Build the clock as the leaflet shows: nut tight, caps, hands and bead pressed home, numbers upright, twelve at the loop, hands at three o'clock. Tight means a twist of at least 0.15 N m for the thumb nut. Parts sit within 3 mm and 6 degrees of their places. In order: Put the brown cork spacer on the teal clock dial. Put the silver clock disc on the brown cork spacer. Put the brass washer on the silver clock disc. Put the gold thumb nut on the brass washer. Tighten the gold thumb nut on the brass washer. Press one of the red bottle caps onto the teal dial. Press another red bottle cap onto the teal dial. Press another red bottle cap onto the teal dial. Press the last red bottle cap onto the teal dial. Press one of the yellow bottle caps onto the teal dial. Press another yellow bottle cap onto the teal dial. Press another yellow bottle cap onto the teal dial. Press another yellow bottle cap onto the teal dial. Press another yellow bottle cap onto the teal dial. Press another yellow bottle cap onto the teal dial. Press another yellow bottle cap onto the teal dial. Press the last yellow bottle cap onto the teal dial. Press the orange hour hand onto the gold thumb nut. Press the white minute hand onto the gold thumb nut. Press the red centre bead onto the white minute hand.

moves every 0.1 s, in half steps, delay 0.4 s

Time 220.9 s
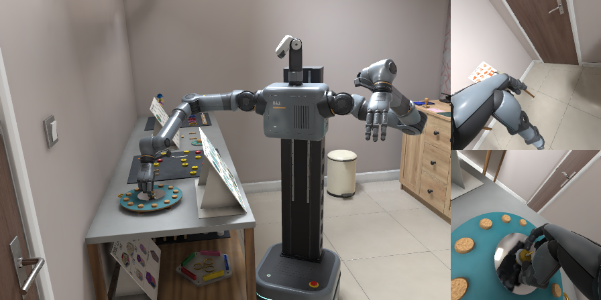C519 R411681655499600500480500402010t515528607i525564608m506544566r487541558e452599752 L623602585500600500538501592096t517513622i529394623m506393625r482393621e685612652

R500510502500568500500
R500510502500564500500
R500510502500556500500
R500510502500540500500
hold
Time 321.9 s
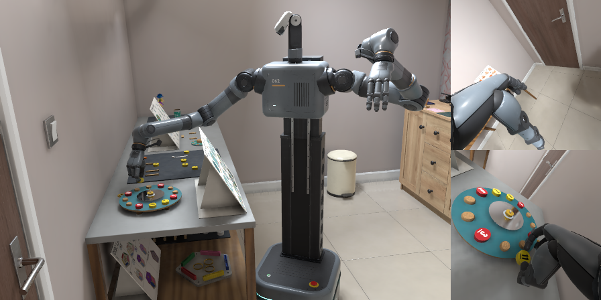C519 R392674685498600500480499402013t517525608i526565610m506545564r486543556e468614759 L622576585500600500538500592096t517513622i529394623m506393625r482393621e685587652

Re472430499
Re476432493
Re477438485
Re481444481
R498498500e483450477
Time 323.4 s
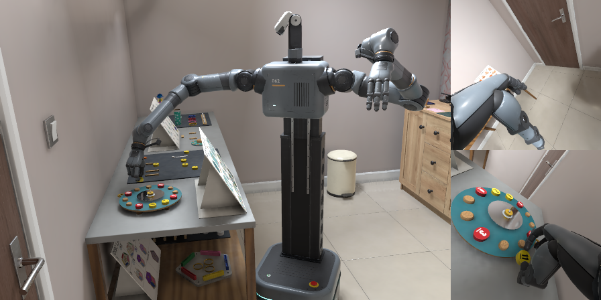C519 R392674686498600500479500402013t517525608i526565610m506545564r486543556e454579756 L622576585500600500538500592096t517513622i529394623m506393625r482393621e685587652

R480502411500532500500
R480500407500534500500
R482500409498534500500
R486504421498530500500
R489506436500524500500
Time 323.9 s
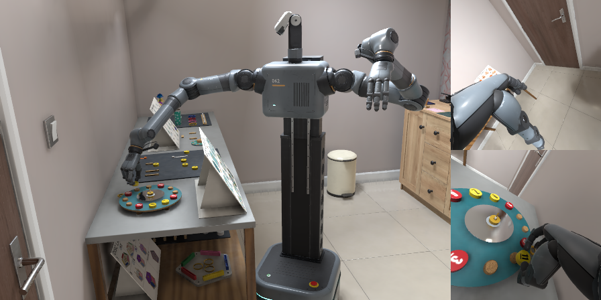C519 R388675670499600500461499408013t517525608i526565610m506545564r486543556e452584745 L622576585500600500539500592096t517513622i529394623m506393625r482393621e685587652

R492508456500518502500
R495508474500512502500
R498506490
hold
hold
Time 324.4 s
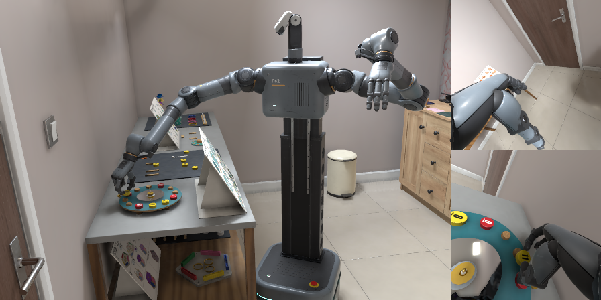C519 R384676649500600500438500421013t517525608i526565610m506545564r486543556e453592730 L622576585500600500538500592096t517513622i529394623m506393625r482393621e685587652

hold
hold
hold
hold
R500504500500498500500
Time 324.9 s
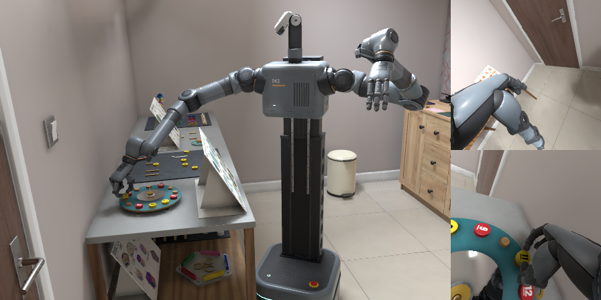C519 R384677647500600500435500424013t517525608i526565610m506545564r486543556e453593728 L622576585500600500539500592096t517513622i529394623m506393625r482393621e685587652

R500510502500496500500
R500514502
R500516500
R500516500
R502512500
R500512500
R500516502
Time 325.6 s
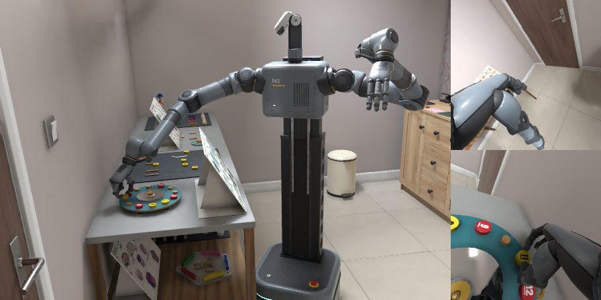C519 R384679647500600500437500423013t517525608i526565610m506545564r486543556e454595727 L622576585500600500539500592096t517513622i529394623m506393625r482393621e685587652

R502522502
R502528502
R502536502
R502540502
hold
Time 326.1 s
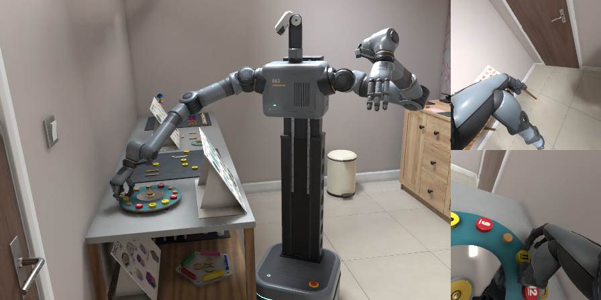C519 R384681647499600499437499423013t517525608i526565609m506545564r486543556e454596726 L623576585500600500538501592096t517513622i529394623m506393625r482393621e685587652

hold
Rt503519493m500500499
hold
R502538502
hold
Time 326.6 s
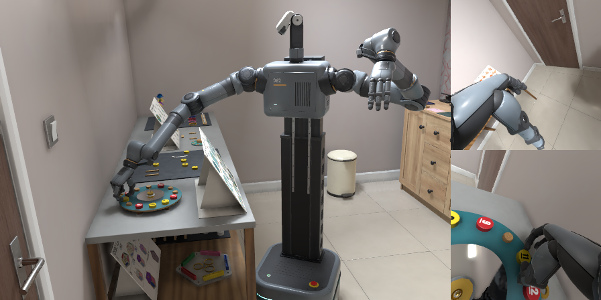C519 R384682647499600498437498423013t517526607i526566609m506545564r486543556e455597725 L624576586499600499539501592096t517513622i529394623m506393625r482393621e685587652

R502536502t502515495i499485493
R502528502t501505499i500494498
R502520502t500499500i500500501e498494500
R502510502t500498500i500501500
R502502502t500499500
R502498502t500498500i500501500
Rt500495501i500504501
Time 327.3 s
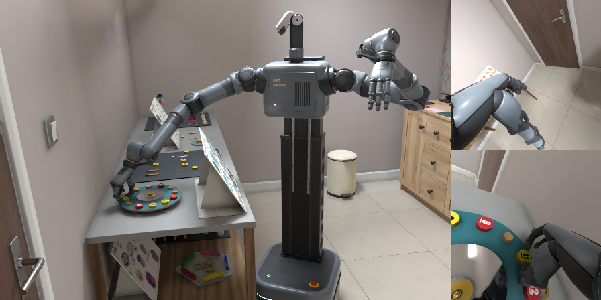C519 R384682647499600499437498423013t517525607i526566608m506545563r486543556e455597725 L623576586499600499539501592096t517513622i529394623m506393625r482393621e685587652

Ri501507500m500499505r500498504
Ri501507500m500498507r500497506
R500500498t501499500i500503500m500499508r500498507
R500498498m500500506r500499506
R500490500m500500505r500500504
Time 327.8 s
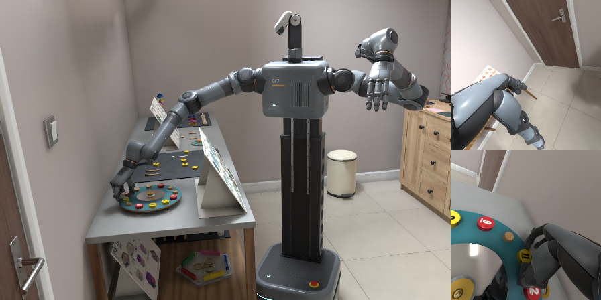C519 R384682647500600500437500423019t516521607i526569609m506545563r486543556e454595726 L622576585500600500538500592096t517513622i529394623m506393625r482393621e685587652

R500480506500496500500t500498500i500501500m500500503r500500503
R505478526500484500500i500502500
R510480550502470500500
R515486567502460498500
R519490575502456498500
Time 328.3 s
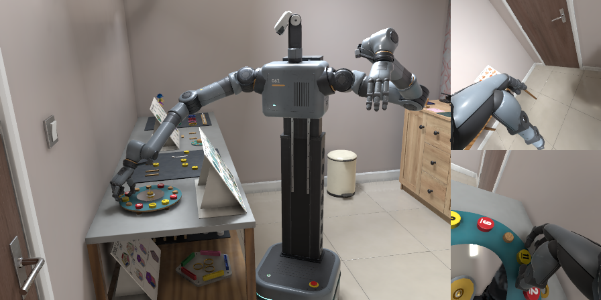C519 R384681647500600500437500423022t517519608i526573609m506544573r487540565e454594727 L622576585500600500538500592096t517513622i529394623m506393625r482393621e685587652

R525494577502450498500
R528494583502446498500
R534496589502440498500
R538496596502434498500
R538496588500438498500
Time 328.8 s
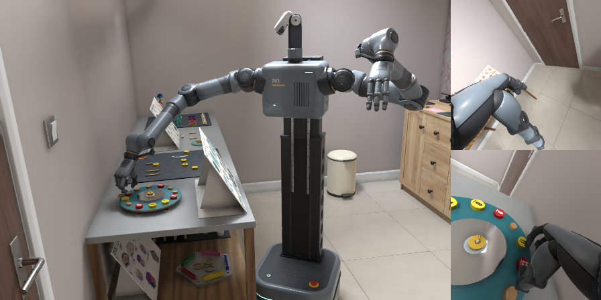C519 R388676663499600501464501407025t517517608i527575609m506544574r487540566e452587742 L622576585500600500539500592096t517513622i529394623m506393625r482393621e685587652

R531496573500448496500
R524498551502464496500
R515500529502478498500
R509500514
hold
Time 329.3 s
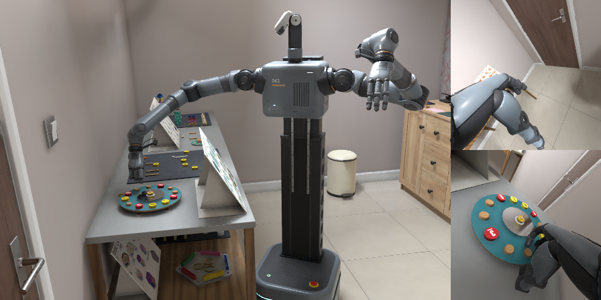C519 R396675685498600501517502401025t517517608i527575609m506544574r487540566e454585753 L622576585500600500539500592096t517513622i529394623m506393625r482393621e685587652

hold
hold
hold
hold
R500502500
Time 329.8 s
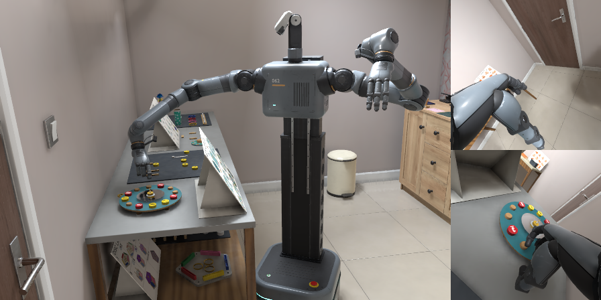C519 R399675691499600502531502405025t517517608i527575609m506544574r487540566e454585754 L622576585500600500538500592096t517513622i529394623m506393625r482393621e685587652

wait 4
Re502510504
Re506520510
Re509528512
Re508526510
hold
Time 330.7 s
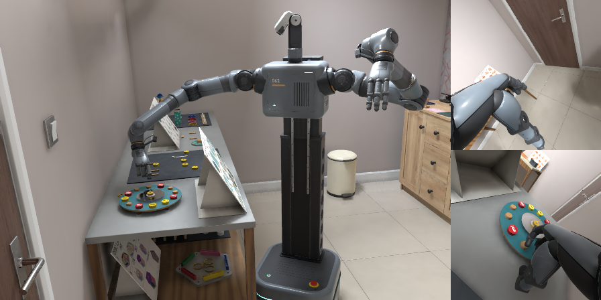C519 R399675691499600502531502405025t517517608i527575609m506544574r487540566e454586754 L622576585500600500538500592096t517513622i529394623m506393625r482393621e685587652

hold
hold
R508496508500498500500
R519492521500496500500
R538490542500490500500
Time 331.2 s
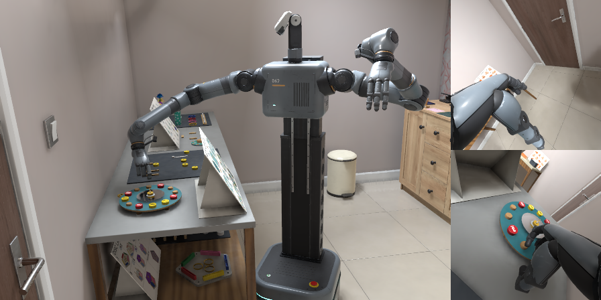C519 R399675691499600502531502405025t517517608i527575609m506544574r487540566e456591756 L622576585500600500539500592096t517513622i529394623m506393625r482393621e685587652

R557494564498484500500
R572498579498472498500
R580502589500458498500
R584506592500444498500e520460543
R584508592500432498500e518464535
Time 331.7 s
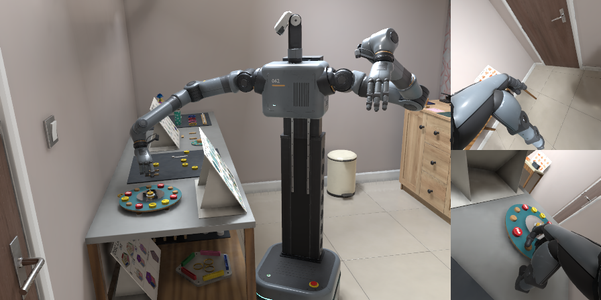C519 R405674697499600502536502407025t517517608i527575609m506544574r487540566e458583765 L622576585500600500538500592096t517513622i529394623m506393625r482393621e685587652

R580508589500424496500e513476523
R578510587502418496500e509480516
R570512577502416498500e506478508
R563512571502414498500e504478504
R557510564500416498500e502474500
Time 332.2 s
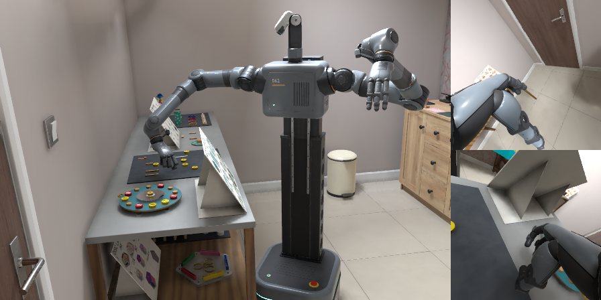C519 R426675721498600500574501433025t517517608i527575609m506544574r487540566e463573776 L622576585500600500539500592096t517513622i529394623m506393625r482393621e685587652

R551512558500420498500e500474496
R542512546502430498500e502482500
R532512537502444498500e509504514
R521510525500462500500
R513510513500478500500
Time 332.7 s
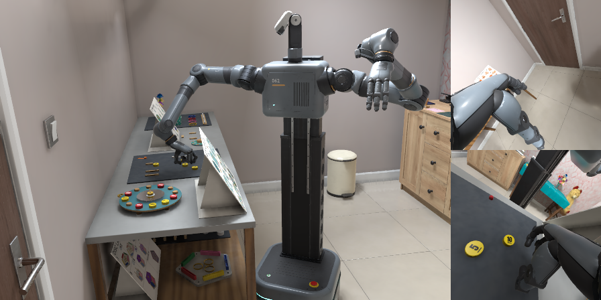C519 R442677738499600500600501496025t517517608i527575609m506544574r487540566e464568778 L622576585500600500539500592096t517513622i529394623m506393625r482393621e685587652

R504506506
hold
hold
hold
hold
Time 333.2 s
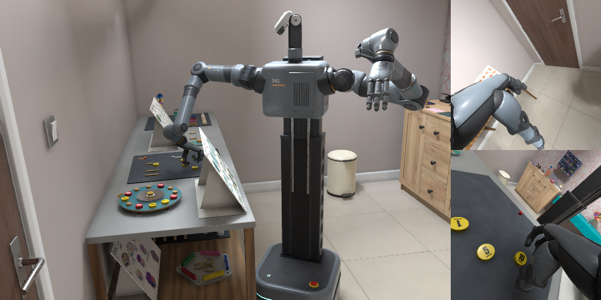C519 R450680747500600499592500540025t517517608i527575609m506544574r487540566e465567779 L622576585500600500538500592096t517513622i529394623m506393625r482393621e685587652

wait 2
R506510498500496502500
R512520497500494502500t501503500i500497500
R508524500t501504500i500496499
R504524500t500502500i500498500
R500516500t500504500i500495500
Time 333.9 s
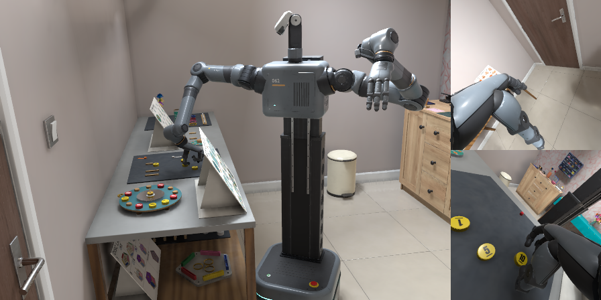C519 R450681747500600500591500541025t517517608i527575609m506544574r487540566e465567779 L622576585500600500539500592096t517513622i529394623m506393625r482393621e685587652

hold
Ri500495500
Rt500502500i500495500
Rt500502500i500495500
Rt500503500i500495500
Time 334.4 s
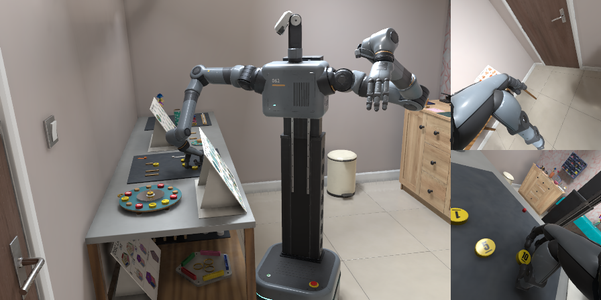C519 R452686747499600500590501543020t517521608i526572609m506544574r487540566e464571779 L622576585500600500539500592096t517513622i529394623m506393625r482393621e685587652

Rt500502499i500497499
R500500500t500502499i500497498m500500499r500500499
R500496500t500504499i499495498m500500498r500500498
R494490498500502500500
R468478491500518500500t501504498m500500498r500500498
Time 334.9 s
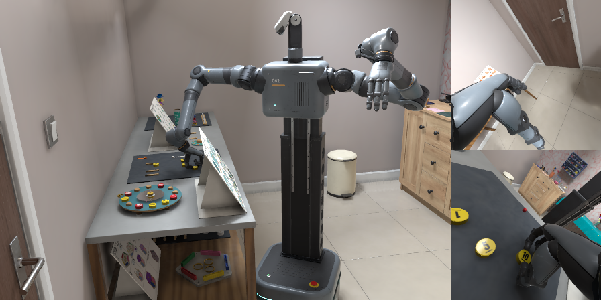C519 R452686747499600500590501543013t517524608i526565609m506544574r487540566e464571779 L622576585500600500539500592096t517513622i529394623m506393625r482393621e685587652

R435468485502538500500t501505498i500494498m500500498
R407472476500558500500t501506498i499493497m500500498r500501498
R388482467500570500500
R386490461500576500500t501507497i499491496m500500498e485562469
R388490455500580500500
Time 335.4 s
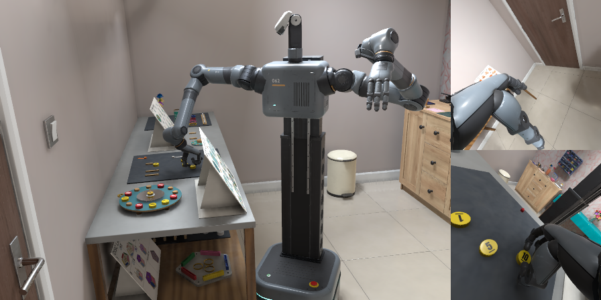C519 R447682746499600500594501535013t517525608i526565610m506544572r487540564e464570779 L622576585500600500539500592096t517513622i529394623m506393625r482393621e685587652

R396490451500580500500t501509496i499490495r500500499
R401490444500582502500
R409492442500582502500t502510496i499488495m500500499r500500498
R415492438500582502500
R423494431502582502500t502511496i499487494
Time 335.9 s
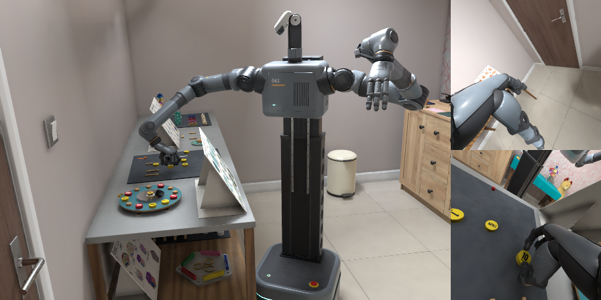C519 R418678736501600501595500469012t517525608i526565610m506544569r487541563e461583773 L622576585500600500539500592096t517513622i529394623m506393625r482393621e685587652

R429494427502584504500t502512495i499487493m500500499r500500499e491500482
R439492425500582504500e496490500
R446492420500582504500t502514494i499486492m500501499e498486508
R454494416500580504500e500480510
R464496417500576504500i499485491m500500499r500501499
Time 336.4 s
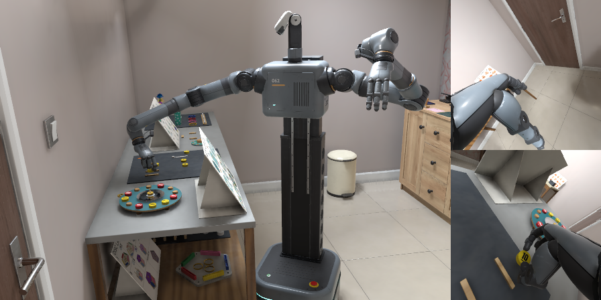C519 R396676718502600501547500412012t517525609i526564610m506544568r487541561e458594760 L622576585500600500538500592096t517513622i529394623m506393625r482393621e685587652

R475496423500568504500t503515493i499484491m500500499
R483496431500560504500
R489498440500548504500t503517492i499483490m500500499r500500499
R494498448498540504500
R498500454498534504500
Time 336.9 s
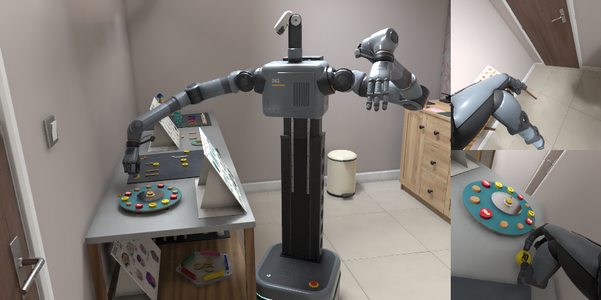C519 R384675695503600501472502404013t517525609i526564610m506544567r487542559e456589759 L622576585500600500538500592096t517513622i529394623m506393625r482393621e685587652

R500500458500532502500t504519492i499482489m500500499r500500499
R502500454500534502500
R504500446498538502500t504520491i499481488m500501498r500501499
R507502430498548500500
R508502418498558500500
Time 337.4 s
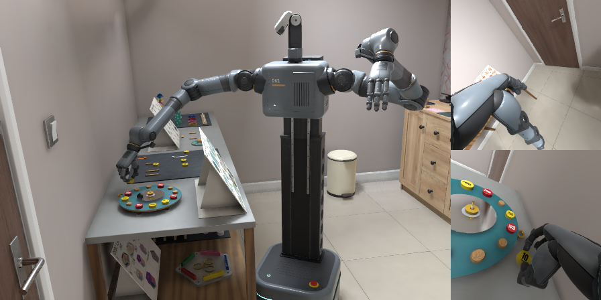C519 R382675682502600501438502421013t517525609i526564610m506544566r487542558e454584754 L622576585500600500538500592096t517513622i529394623m506393625r482393621e685587652

R510500417500560502500
R513500425500552502500
R512500445500536502500
R509500468500522502500
R503500488
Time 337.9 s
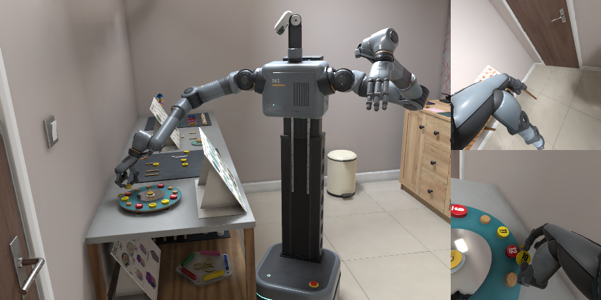C519 R384675663502600500410502456013t517525609i526564610m506545564r486543557e455597744 L622576585500600500539500592096t517513622i529394623m506393625r482393621e685587652

hold
hold
hold
Re496490500
R500498498e490474498
